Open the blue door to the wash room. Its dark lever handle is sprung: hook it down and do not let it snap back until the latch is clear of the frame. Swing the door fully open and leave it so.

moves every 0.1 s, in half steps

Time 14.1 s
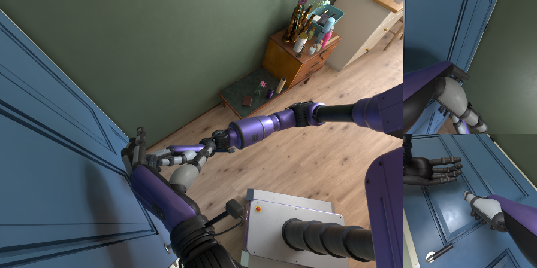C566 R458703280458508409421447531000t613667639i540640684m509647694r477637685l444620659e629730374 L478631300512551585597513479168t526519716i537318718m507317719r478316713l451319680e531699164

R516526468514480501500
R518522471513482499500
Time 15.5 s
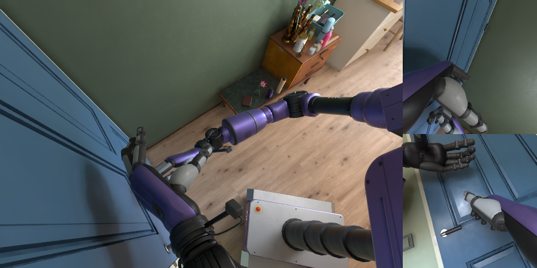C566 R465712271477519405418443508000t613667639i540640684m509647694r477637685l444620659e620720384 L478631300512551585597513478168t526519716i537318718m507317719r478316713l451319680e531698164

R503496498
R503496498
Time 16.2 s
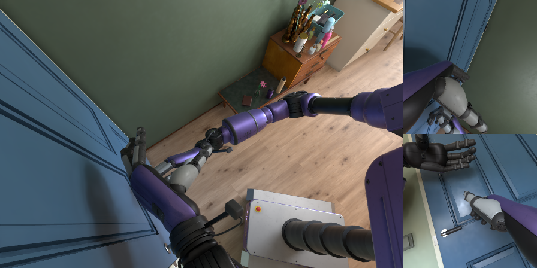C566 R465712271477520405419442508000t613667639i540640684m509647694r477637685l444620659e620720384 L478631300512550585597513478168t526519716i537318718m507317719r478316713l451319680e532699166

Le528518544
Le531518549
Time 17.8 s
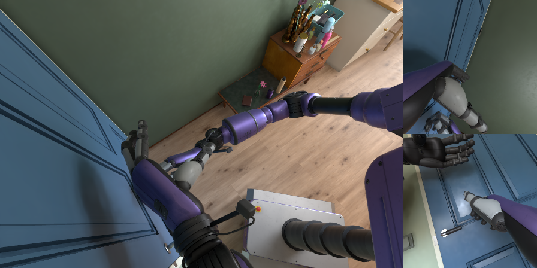C566 R465712271477519405419442508000t613667639i540640684m509647694r477637685l444620659e620720384 L481626301511550586594522475168t526519716i537318718m507317719r478316713l451319680e537702177

L531452510506510522500e476484466
L539450512507510524500e474482462
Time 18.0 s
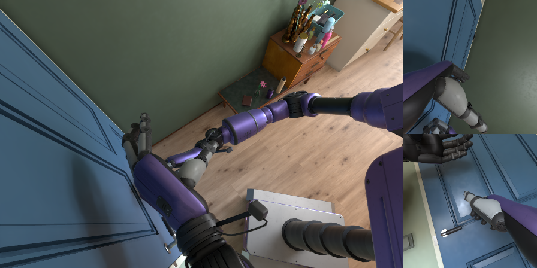C566 R465712271477519405419442508000t613667639i540640684m509647694r477637685l444620659e620720384 L484621303510550586591531472168t526519716i537318718m507317719r478316713l451319680e535700173

L548446512508512526500e473480458
L555444512507514528500e470478452
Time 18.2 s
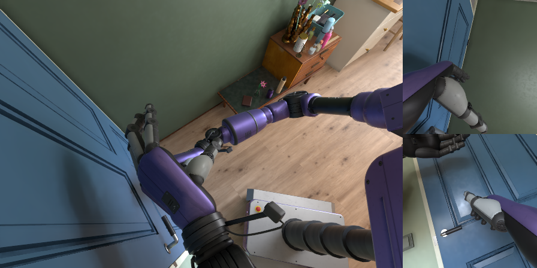C566 R465712271477519405419442508000t613667639i540640684m509647694r477637685l444620659e620720384 L488615304508550586586540469168t526519716i537318718m507317719r478316713l451319680e531697169

L563444513508516530500e469474446
L569448511509518532500e469474442
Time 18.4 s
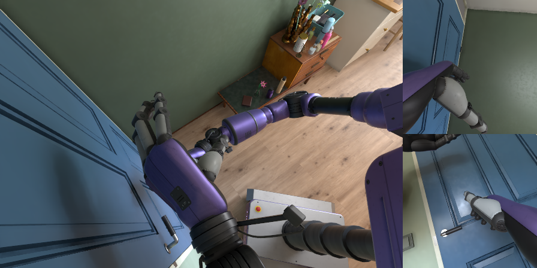C566 R465712271477520405419442508000t613667639i540640684m509647694r477637685l444620659e620720384 L494609306507549587579551465168t526519716i537318718m507317719r478316713l451319680e527693164

L576452507511520531500e471474438
L492492498504500500500
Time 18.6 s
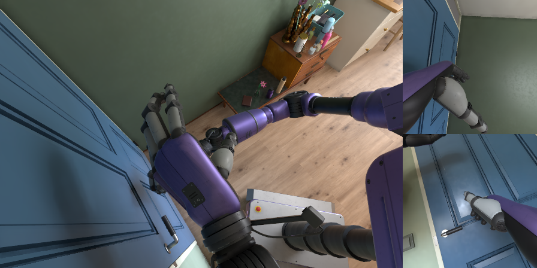C566 R466711271477519405419442508000t613667639i540640684m509647694r477637685l444620659e620720384 L499606306506548587576554465168t527519716i537318718m507317719r478316713l451319680e526692164

hold
hold
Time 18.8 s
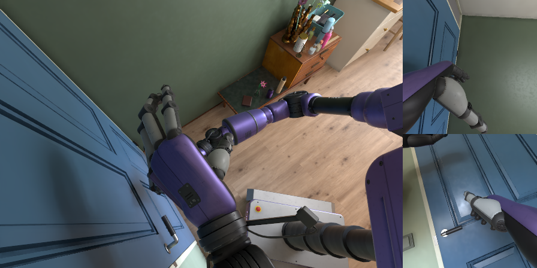C566 R465712271477520405419442508000t613667639i540640684m509647694r477637685l444620659e620720384 L497608307507549587576554464168t526519716i537318718m507317719r478316713l451319680e526692163

R502496499
hold
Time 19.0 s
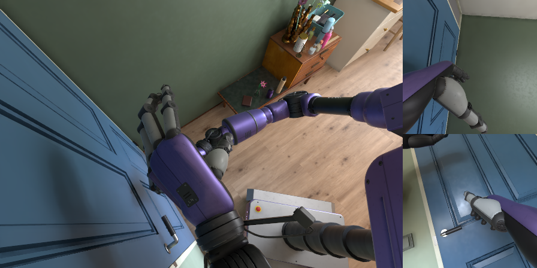C566 R465712271477519405419442508000t613667639i540640684m509647694r477637685l444620659e620720384 L497608307507548587576554464168t526519716i537318718m507317719r478316713l451319680e527692163

hold
Le512514516
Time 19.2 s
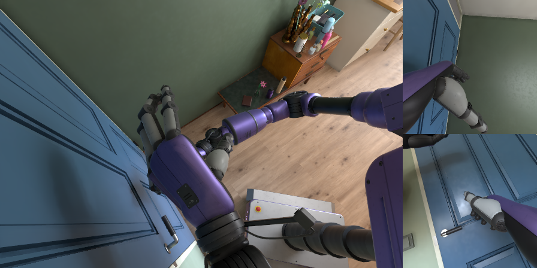C566 R465712271477520405419442508000t613667639i540640684m509647694r477637685l444620659e620720384 L497608306507548587577553464168t526519716i537318718m507317719r478316713l451319680e527692163

Le526524538
Le531528547
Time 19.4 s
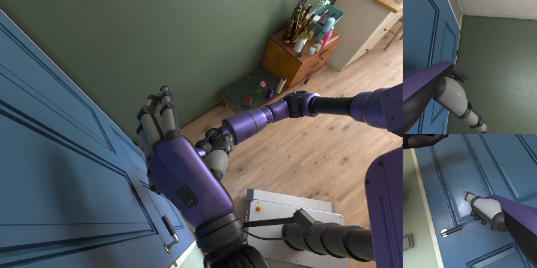C566 R465712271477520405419443508000t613667639i540640684m509647694r477637685l444620659e620720384 L496608306507548587577553464168t526519716i537318718m507317719r478316713l451319680e529695167

Le532526548
Le533524550
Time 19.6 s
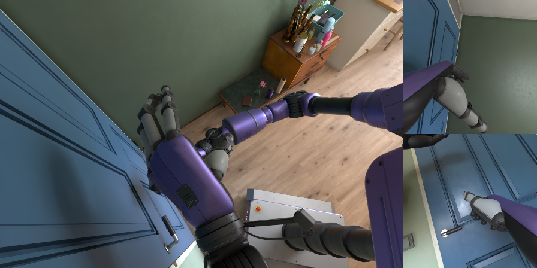C566 R465712271477520405419442508000t613667639i540640684m509647694r477637685l444620659e620720384 L497608306507548587577554464168t526519716i537318718m507317719r478316713l451319680e533698173

Le536520551
Le533516546
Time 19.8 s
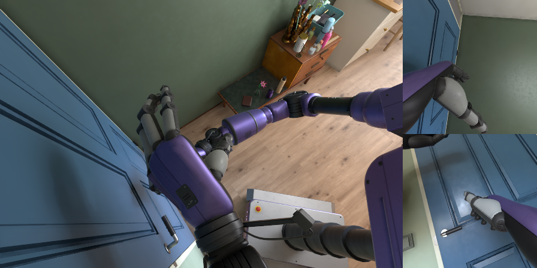C566 R465712271477519405419442508000t613667639i540640684m509647694r477637685l444620659e620720384 L496608306507548588577553464168t526519716i537318718m507317719r478316713l451319680e537700179

hold
hold
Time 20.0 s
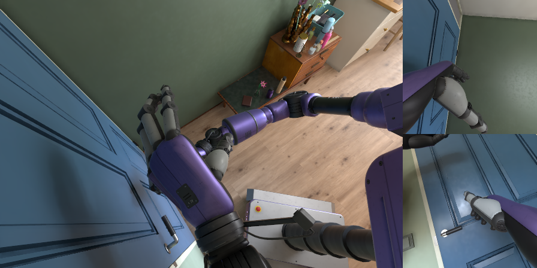C566 R465712271477519405419442508000t613667639i540640684m509647694r477637685l444620659e620720384 L497608306507548588577554464168t526519716i537318718m507317719r478316713l451319680e539701182

Le500500500
L504498500
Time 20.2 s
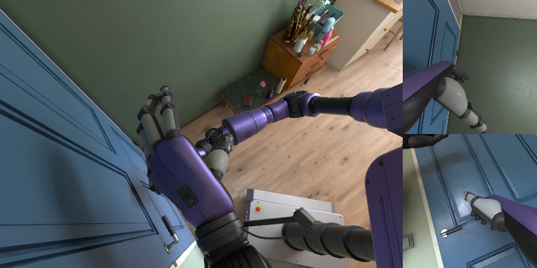C566 R465712271477520405419442508000t613667639i540640684m509647694r477637685l444620659e620720384 L496608306507548587577553465168t526519716i537318718m507317719r478316713l451319680e540701183

hold
hold
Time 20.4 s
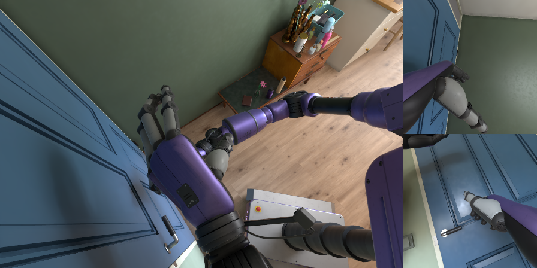C566 R465712271477519405419442508000t613667639i540640684m509647694r477637685l444620659e620720384 L497608307507548587577553464168t526519716i537318718m507317719r478316713l451319680e540701183

R508494493504504502500 L510496497503498505500e500510484
R515488489507508505500 L519494496508498509500e503520468
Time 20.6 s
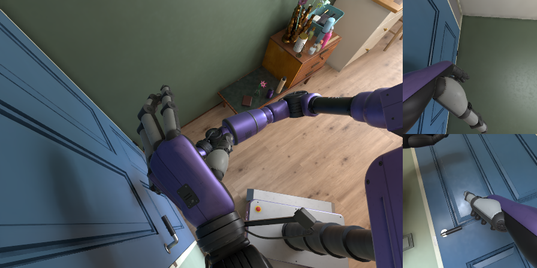C566 R465712270476520405419442508000t613667639i540640684m509647694r477637685l444620659e620720384 L497608306506547588576555465168t526519716i537318718m507317719r478316713l451319680e540702182

R519484485510510506500 L528492496512496514500e506528455
R518484483511512507500 L533492493516494516500e508534445
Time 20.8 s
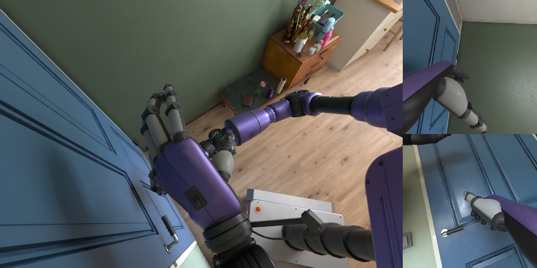C566 R467710269472523407420440509000t613667639i540640684m509647694r477637685l444620659e623720386 L499606306502544590574560469168t526519716i537317718m507317719r478316713l451319680e540704178

R515490478514514508500 L539496491519494517500e516542440
R511492475515516510500 L544498488522496518500e525548439
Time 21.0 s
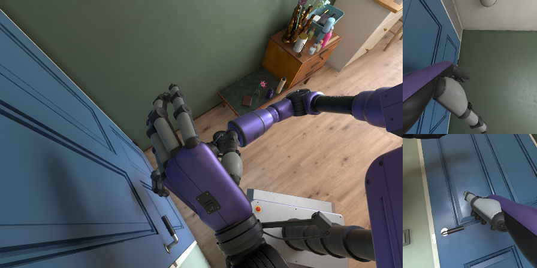C566 R468710268467527409422438510000t613667639i540640684m509647694r477637685l444620659e625720387 L501606305497539592571565474168t526519716i537317718m507317719r478316713l451319680e542709173

R506490474514518513500 L552496486524498518500e532552440
R504496470516520512500 L555500483524498518500e535552436
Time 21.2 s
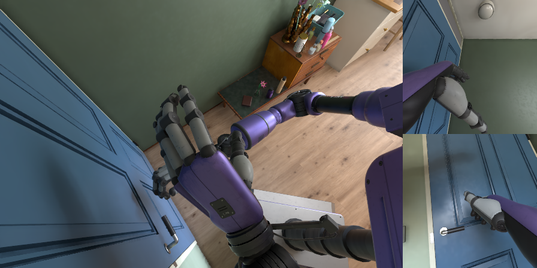C566 R468709265458532415426434512000t613667639i540640684m509647694r477637685l444620659e626722386 L507604303491528595565574484168t526519716i537317718m507317719r478316713l451319680e547714168

R499498470516520512500 L555504480524500518500e531546429
R496498472515518514500 L556506477523502519500e528540424
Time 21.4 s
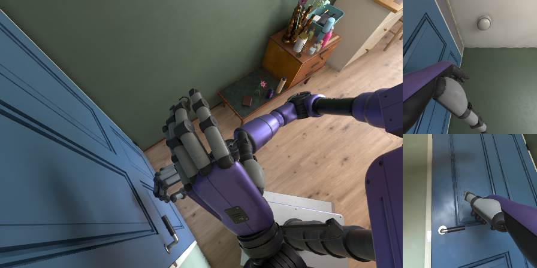C566 R467709262449535421430430514000t613667639i540640684m509647694r477637685l444620659e627724383 L512604301487518597559580493168t526519716i537317718m507317719r478316713l451319680e552721163

R493502472515518514500 L556506473521504520500e535538432
R491502473514520513500 L555502468521504520500e542538444
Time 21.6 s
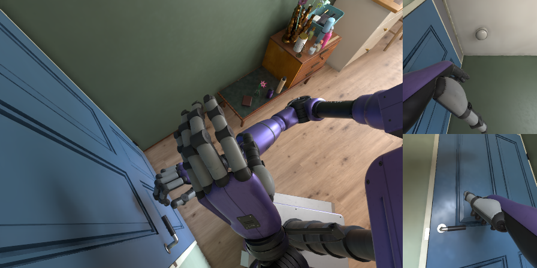C566 R466710260442537428435425514000t613667639i540640684m509647694r477637685l444620659e628727378 L518604298486509599552585500168t526519716i537317718m507317719r478316713l451319680e558726157

R492502474514522513500 L553496463519504521500e535530445
R493504476514522513500 L551490457518506524500e524520445
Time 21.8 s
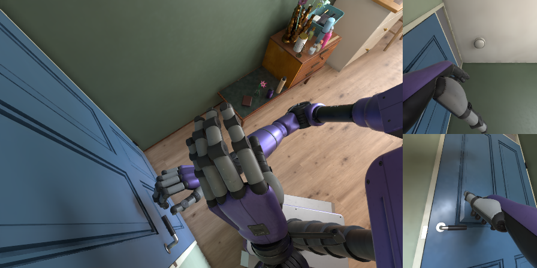C566 R464710258436538433438423515000t613667639i540640684m509647694r477637685l444620659e629731372 L522603295485502599547588505168t526519716i537317718m507317719r478316713l451319680e564731153

R492502474514520513500 L549486453515506526500e508510442
R492504474514520513500 L548482452514504524500e498504441
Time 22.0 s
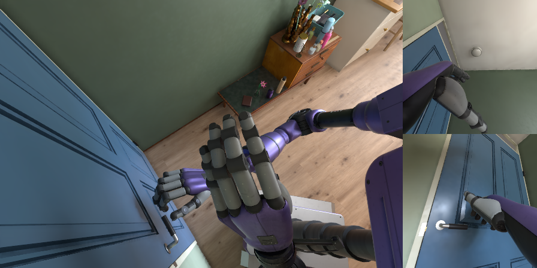C566 R463710256427538443445418515000t613667639i540640684m509647694r477637685l444620659e630736364 L529601288487492599535593512168t526519716i537317718m507317719r478316713l451319680e567733148

R492502477514522513500 L548478452514502524500e492496442
R494504478514522513500 L550476451513502527500e490494446
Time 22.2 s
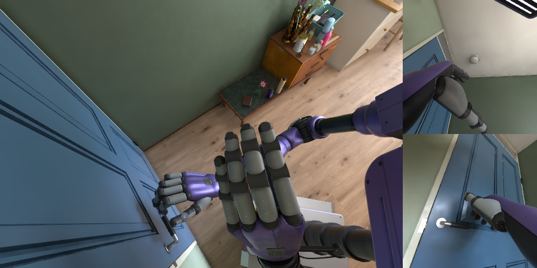C566 R461711254421538452450415515000t613667639i540640684m509647694r477637685l444620659e632740354 L534598282487485598526595518168t526519716i537317718m507317719r478316713l451319680e568734143

R495502480510518510500 L550478451510502526500e489492449
R495504484509516508500e500516431 L547478453509502525500
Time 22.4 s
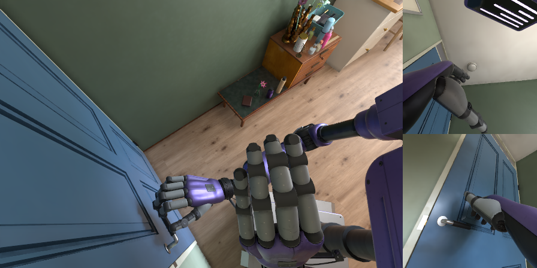C566 R460711252416537459455412514000t613667639i540640684m509647694r477637685l444620659e635744345 L539595277488480597516596522168t526519716i537317718m507317719r478316713l451319680e569734138

R496500486507512508500e488506459 L541480458508502523500
R500500488506510506500e481500474 L534484467508502518500
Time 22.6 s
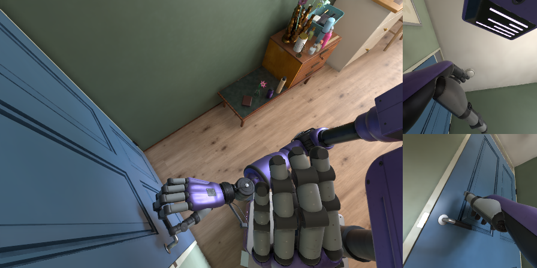C566 R459711251413535465459410513000t613667639i540640684m509647694r477637685l444620659e635745340 L544593272490475596507597525168t526519716i537317718m507317719r478316713l451319680e568734134

R501502490505508504500e476496491 L527488475505502513500
R502500492504506502500e472494500 L522492483503502510500
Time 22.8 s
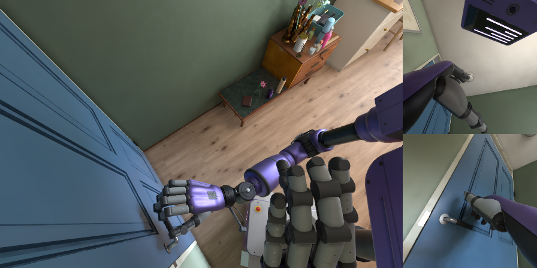C566 R459711251411534469461409513000t613667639i540640684m509647694r477637685l444620659e635745338 L547591268491473596502596528168t526519716i537317718m507317719r478316713l451319680e569734132

L513494490
R501498497 L503496498501502502500
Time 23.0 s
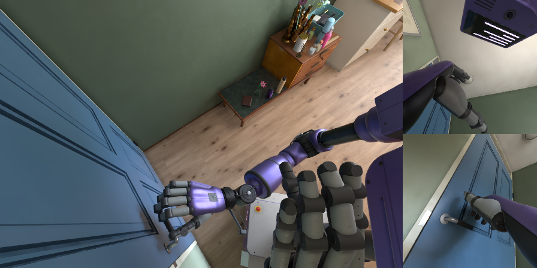C566 R459712250411534471461409513000t613667639i540640684m509647694r477637685l444620659e634745339 L548591267492472596500596528168t526519716i537317718m507317719r478316713l451319680e568734131

R500496500500498500500
hold
